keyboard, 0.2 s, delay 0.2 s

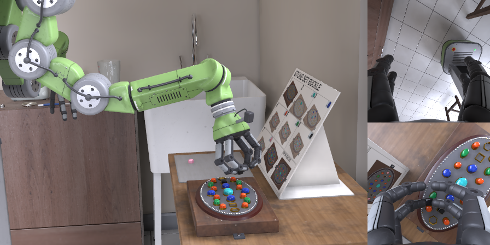R 133 468 1431, 28 91 -31, -75 1 -66, 7, tips 18 -12 130, 18 12 130, -18 13 131, -18 -13 132. L -458 455 2163, 0 100 0, 48 0 -88, 126, tips 18 74 147, 18 -74 147, -18 -74 147, -18 74 147. Base. Camera 541, -1 23 97, 100 4 0

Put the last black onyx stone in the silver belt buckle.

R> a10 s39 e8 middle 0 -1 -1
